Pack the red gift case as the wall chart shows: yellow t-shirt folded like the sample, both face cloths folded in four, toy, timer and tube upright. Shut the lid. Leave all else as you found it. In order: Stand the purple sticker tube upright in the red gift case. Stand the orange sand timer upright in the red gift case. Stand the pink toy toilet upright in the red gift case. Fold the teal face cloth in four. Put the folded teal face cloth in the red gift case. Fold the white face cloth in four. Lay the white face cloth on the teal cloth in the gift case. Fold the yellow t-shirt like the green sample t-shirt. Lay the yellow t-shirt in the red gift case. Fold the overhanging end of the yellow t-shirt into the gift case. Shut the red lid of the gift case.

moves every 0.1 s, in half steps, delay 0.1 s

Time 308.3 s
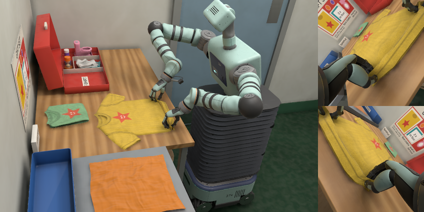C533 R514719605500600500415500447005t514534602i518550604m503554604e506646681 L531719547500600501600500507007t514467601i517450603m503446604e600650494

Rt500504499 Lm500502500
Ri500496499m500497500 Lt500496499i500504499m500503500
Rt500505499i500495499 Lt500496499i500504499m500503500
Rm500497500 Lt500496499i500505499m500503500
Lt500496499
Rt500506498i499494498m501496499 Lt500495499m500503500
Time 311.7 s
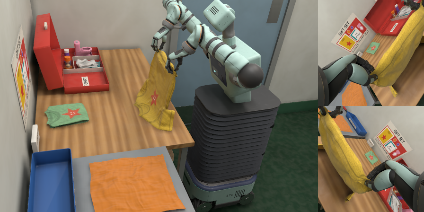C533 R511648619502600501415502447001t514535603i517549605m504549604e527612706 L528648562503600500600497507002t514466603i518452605m504452604e594621505

R510444527501500499500 L510444527
R513450527501500499500 L513450527500500497500
R517454525503500497500 L516454527
R520456528 L519456527
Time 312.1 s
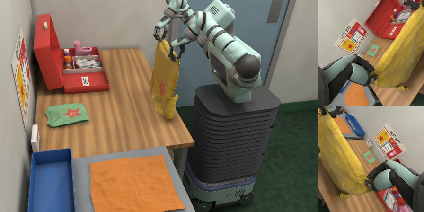C533 R514638625504600502416504447001t514535603i517549605m504549604e531609710 L531637567505600500600495507002t514466603i518452605m504452604e592615510

R523460528501500499500 L523460528500500497500
R526464528503500497500 L526464528
R524468527 L526468528501500499500
R520478520501500499500 L520478520501500499500
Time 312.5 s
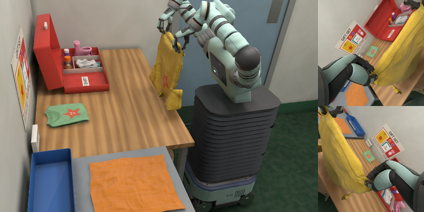C533 R519630631505600503416506447001t514535603i517548605m504549604e536607714 L536630573506600500600494507002t514466603i518452605m504452604e592609514

R513486513 L513486513
R506492506
L504496501
R503498500
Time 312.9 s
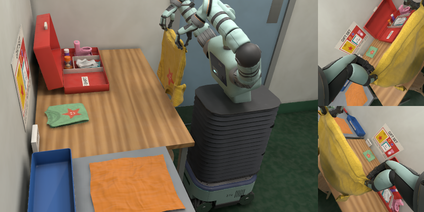C533 R520628633506600504416507447001t514535603i517548605m504549604e537607715 L537628575507600501600493507002t514466603i518452605m504452604e592608515

hold
hold
hold
L503498500
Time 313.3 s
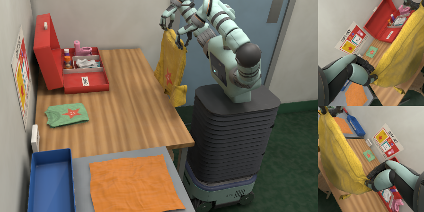C533 R520628633506600504416507447001t514535603i517548605m504549604e537606715 L537628575507600501600493507002t514466603i518452605m504452604e592608515

R503498500
hold
hold
R503496500
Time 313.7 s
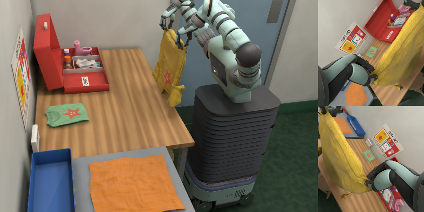C533 R520629633506600504416507447001t514535603i517548605m504549604e537606715 L537628575507600501600493507002t514466603i518452605m504452604e592608515

hold
hold
hold
hold
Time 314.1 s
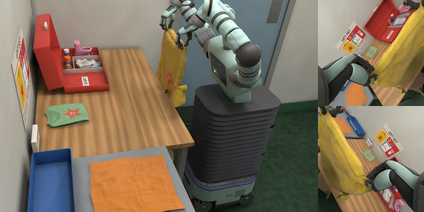C533 R520628633506600504416507447001t514535603i517548605m504549604e537606715 L537628575507600501600493507002t514466603i518452605m504452604e592608515

hold
hold
hold
hold
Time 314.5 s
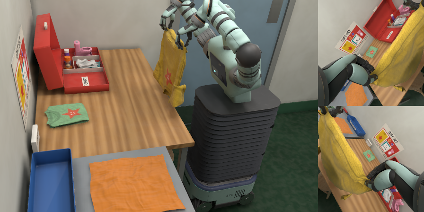C533 R520628633506600504416507447001t514535603i517548605m504549604e537606715 L537628575507600501600493507002t514466603i518452605m504452604e592608515

hold
hold
hold
hold
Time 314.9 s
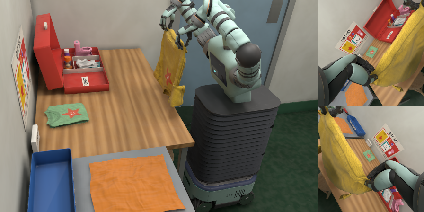C533 R520628633506600504416507447001t514535603i517548605m504549604e537606715 L537628575507600501600493507002t514466603i518452605m504452604e592608515

hold
R503502500 L503502500
R501506501 L501506499
R497512500 L497512497
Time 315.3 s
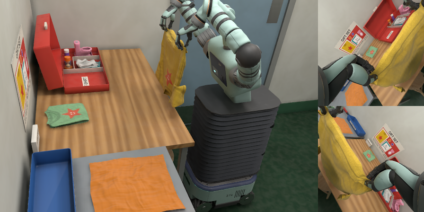C533 R520629633506600504416507447001t514535603i517548605m504549604e536607715 L537629575507600501600493507002t514466603i518452605m504452604e592608514

R493516499 L493516499
R487518496 L487518499
R483516494 L482516496
R472512492 L473514490
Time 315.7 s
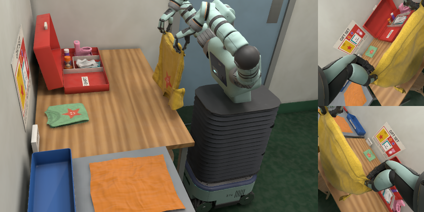C533 R517634632506600504416507447001t514535603i517548605m504549604e534609715 L534634574507600501600493507002t514466603i518452605m504452604e591610514

R460510489 L462510487
R450510485 L450508485
R443508483 L443508483
R443508483 L442510482
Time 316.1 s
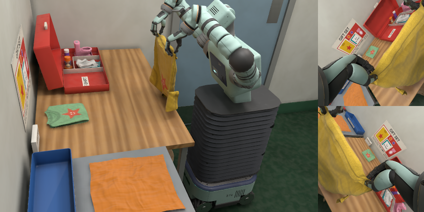C533 R506636628506600504416507447001t514535603i517548605m504549604e530611711 L523636571507600501599493507002t514466603i518452605m504452604e585613514

R445510485 L445510482
R448514485 L449512486
R450516485 L452516486
R453518485 L452518486
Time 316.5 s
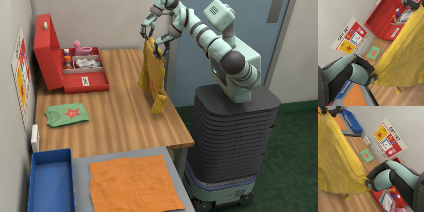C533 R493640625506600504416507447001t514535603i517548605m504549604e525614706 L511640567507600501599493507002t514466603i518452605m504452604e578617515

R452520486 L452520486
R453520488 L453522485
R453522488497500503500e482516479 L455524486
R455524486 L456524488
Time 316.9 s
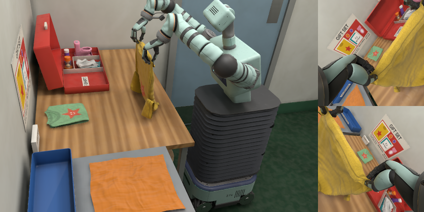C533 R482645621506600503416507447001t514535603i517548605m504549604e521618702 L499645564507600501599493507002t514466603i518452605m504452604e572621517

R456526488 L456526488500500503500
R459528487 L457528486
R458530489500500503500 L459530487
R459532487 L459530487499500504500e476520510
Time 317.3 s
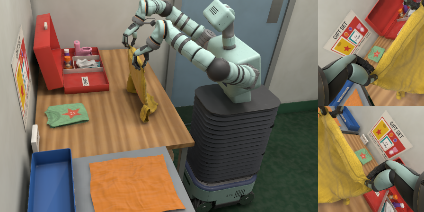C533 R472652619505600503416506446001t514535603i517548605m504549604e517622698 L489652561507600501600493507002t514466603i518452605m504452604e567627518

R460534489 L460532489
R463534489 L462534487
R463536489 L463536489
R463538489497500503500 L465538490
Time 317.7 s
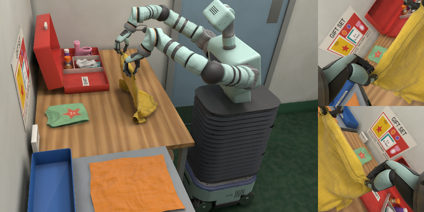C533 R463661616505600503416506446001t514535603i517548605m504549604e513628693 L480661558505600501600495507002t514466603i518452605m504452604e562631520

R466538489 L465540490
R467538490 L467540490500500503500
R467540490500500503500 L470540490
R469542492 L470542490500500503500
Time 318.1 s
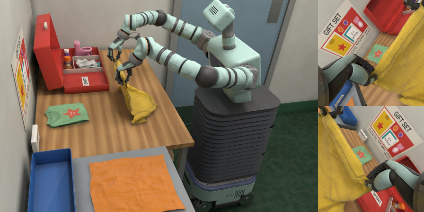C533 R454671613504600502416504446001t514535603i517548605m504549604e510634689 L471670556505600501600495507002t514466603i518452605m504452604e558638522

R472544492 L470544490
R473546493 L473546493
R476546493499502501500 L476546493500498503500
R477546492 L476546493
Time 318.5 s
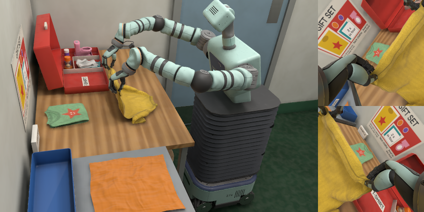C533 R448681611503600502415504447001t514535603i517548605m504549604e508641685 L464681554504600501600496507002t514466603i518452605m504452604e554644524

R479546493499500504500 L477548492500500503500
R479548493 L479548493
R480550494e494530475 L482550496
R482552496499500501500 L483552494499500501500
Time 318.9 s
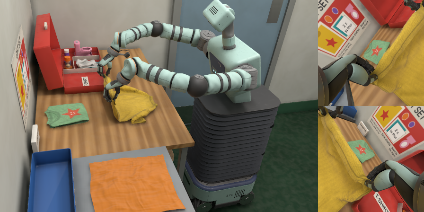C533 R442693610502600501415503447001t514535603i517549605m504549604e506647681 L459693552503600501600497508002t514466603i518452605m504452604e551651527

R483552494 L483552494
R486550494 L486550494500500503500
R489548497500500503500 L490546496
R493544499 L491544497500500503500
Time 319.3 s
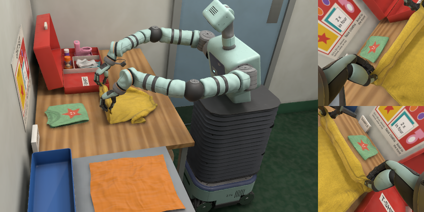C533 R438705609501600501415502447001t514535603i517549605m504549604e506654677 L455705551502600501600498507002t514466603i518452605m504452604e549658530

R493540499499500501500 L493540499e492522520
R493534499497500503500 L496536499499500501500
R499530499 L497528500
R500520500 L500520500500500503500
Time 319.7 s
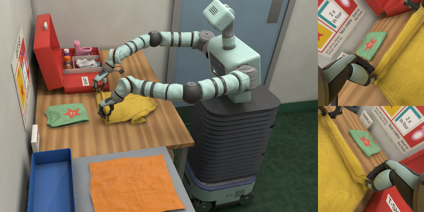C533 R436714608500600500415500447001t514535603i517549605m504549604e506660675 L453714550501600500600499507002t514466603i518452605m504452604e548662532

R501510501 L503510500
R504502501 L503502500
hold
L504496501
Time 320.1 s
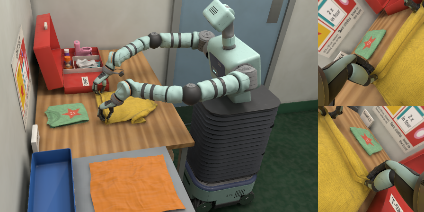C533 R436716608500600500415500447001t514535603i517549605m504549604e506661675 L453716550500600500600500507002t514466603i518452605m504452604e548663533

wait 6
R504494501 L504494501
R504492501e496504496 L504492501e494506503
R504492501e492508500 Le493510496
Re489514506 Le491516489
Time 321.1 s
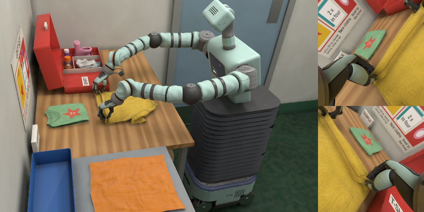C533 R436715608500600500415500447001t514535603i517549605m504549604e505661676 L453715550500600500600500507002t514466603i518452605m504452604e548664531

R503492500e486516509 L503494500e493520484
Re483520511 Le490522482
Re482524510 Le489524480
Re482526510 Le487528482
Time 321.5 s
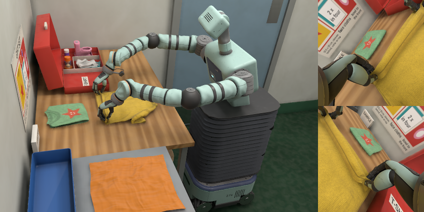C533 R436715608500600500415500447001t514535603i517549605m504548604e501664680 L453716550500600500600500507002t514466603i518452605m504452604e546668526

Re483528509 Le489530483
Re482530507 Le487530485
R503494503e483530506 Le487530487
Re484528501 L503496500e486530492
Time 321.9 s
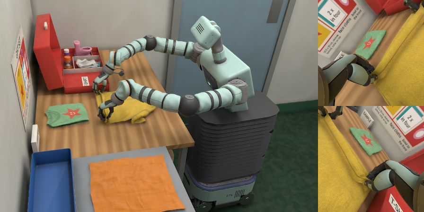C533 R436715608500600500415500447001t514535603i517549605m504548604e498670683 L453716550500600500600500507002t514466603i518452605m504452604e545674521

R503496500e487524499 L503496500e489524494
Re489522497 Le489522497
R503498500 L503498500
Re496512493 L501500501e490512504
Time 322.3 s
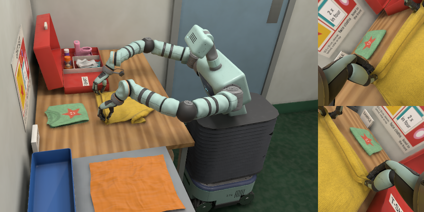C533 R436715608500600500415500447001t514535603i517549605m504548604e496673684 L453715550500600500600500507002t514466603i518452605m504452604e544677519

hold
hold
L503498500
hold
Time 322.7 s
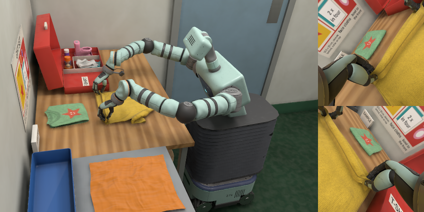C533 R436715608500600500415500447001t514535603i517549605m504548604e495673684 L453715550500600500600500507002t514466603i518452605m504452604e543678519

hold
L501498501
R501494501 L500492500
R500486500 L499486499
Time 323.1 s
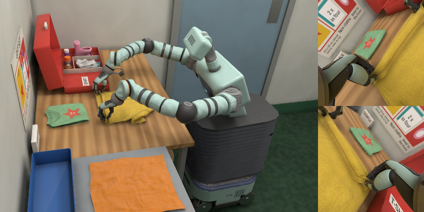C533 R436715608500600500415500447001t514535603i517549605m504548604e495673684 L453715550500600500600500507002t514466603i518452605m504452604e543678519

R496478496 L497478497
R491474494 L494474494
R489476494 L490476493
R487484493 L487482493
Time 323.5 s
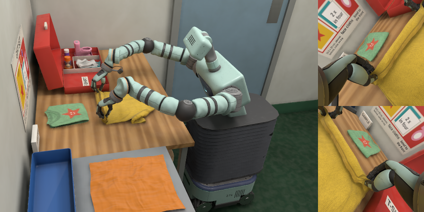C533 R434710607500600500415500447001t514535603i517549605m504548604e495672681 L451710549500600500600500507002t514466603i518452605m504452604e542676521

R483492492 L483490492
R479496490 L479496490
R476496490 L476498490499500501500
R476498490 L476498490
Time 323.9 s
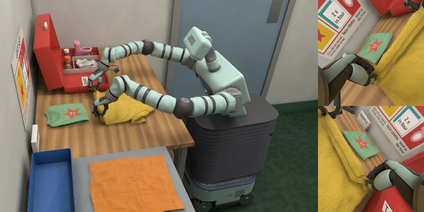C533 R428710604500600500415500447001t514535603i517549605m504549604e495673675 L445710547500600500600500507002t514466603i518452605m504452604e539676525

R479500490 L477498489
R483502492 L480502492
R486508494 L486508494
R490512496 L491512494
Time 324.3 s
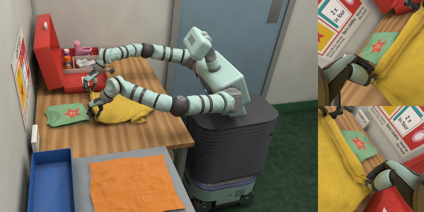C533 R424711603500600500415500447001t514535603i517549605m504548604e495675668 L440711545500600500600500507002t514466603i518452605m504452604e536678530

R494510497 L496512496
R499506499 L499506499
L501500501
R504498501
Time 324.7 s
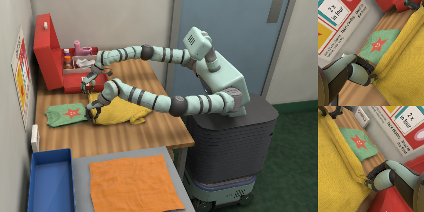C533 R422713602500600500415500447001t514535603i517549605m504548604e495676666 L439713544500600500600500507002t514466603i518452605m504452604e535679532

hold
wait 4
L507496501
R503498503
hold
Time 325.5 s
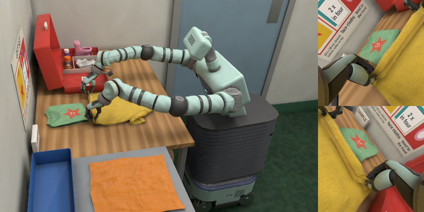C533 R422713602500600500415500447001t514535603i517549605m504548604e495676666 L439713544500600500600500507002t514466603i518452605m504452604e535679531

hold
R507498501 L504498501
R509498503t500504499i500495499m500499500 L506498503t500496499i499504499m500501500
Rt499495501i501502500m500504501 L507498501t499505501i499497500m500496501
R506498503t499492502i501504501 L507498501t499507502i499496501
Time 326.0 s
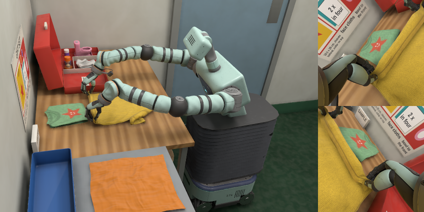C533 R422714602500600500415500447002t513534603i517548605m504549604e495676667 L439713544500600500600500507002t514466603i518452605m504451605e535679531

R507498501t499485501i501510500m500509500 L507498501t499514501i500489500m499490500
R509498503t500493501i500504500m500502500 L507498501t499506501i500496500m499497500
Rt500492500i500506500m500506500 Lt500508500i500493500m500494500
Rt500498500i500502500m500502500 L507496501t500502500i500498500m500499500
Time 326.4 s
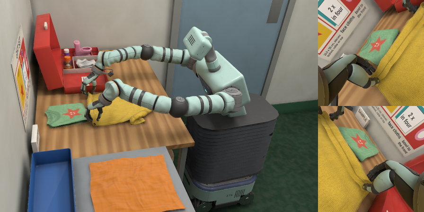C533 R423714602500600500415500447019t513523605i518555605m504555605e495676668 L440714544500600500600500507020t513477605i518445605m503444605e536679530

R507498501t500493500i500507500m500507500 L507498501t500507500i500493500m500493500
Rt500498500i500502500m500502500 L507498501t500502500i500498500m500498500
R506498503t500493500i500506500m500506500 Lt500507500i500494500m500493500
R507498504t500498500i500502500m500502500 L506498503t500502500i500498500m500498500
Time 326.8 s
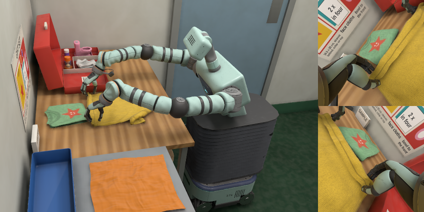C533 R423714602500600500415500447029t512519605i518560605m504560605e495676669 L441714544500600500600500507029t513481604i518440605m503440605e536679529

Rt500493500i500507500m500507500 L507498504t500507500i500493500m500493500
R507496501t500498500i500502500m500502500 L509498503t500502500i500498500m500499500
R507496501t500493500i500506500m500506500 Lt500507500i500494500m500494500
R507498501t500491500i500508500m500508500 L506498500t500509500i500492500m500492500
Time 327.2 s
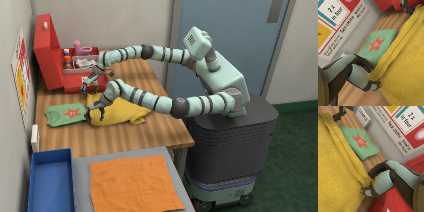C533 R424714602500600500415500447039t512514605i518565605m503565605e495676670 L441714545500600500600500507039t512486604i518435605m503435605e537679528

Rm500508500
hold
L504496501
hold
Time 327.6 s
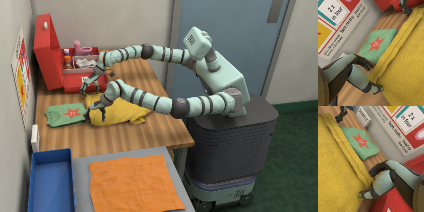C533 R424714603500600500415500447056t512505605i518573605m503573605e495676670 L441714545500600500600500507056t512495605i518427605m503427605e537679528

hold
hold
R504488501 L504490501
R506480503 L504480501
R507468504 L508468500
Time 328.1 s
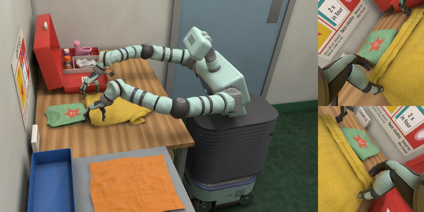C533 R425713603500600500415500447056t512505605i518573605m503573605e495676670 L441712545500600500600500507056t512495605i518427605m503427605e537678528

R510460507 L513460501
R518462513500498500500 L521462501500502500500
R531468520500494500500 L531470500499506499500
R547472529500494500500e505484555 L550474501500508500500
